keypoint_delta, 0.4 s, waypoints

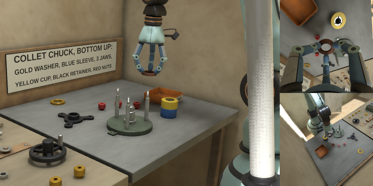R 51 271 1196, 0 100 -1, -14 -1 -99, 38, tips 0 -25 145, 24 13 146, -25 14 146. Base. Camera 434, 2 29 96, 100 -6 0

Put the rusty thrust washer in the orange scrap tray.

R535501591499500488504501518t500518492i475486486m525486487
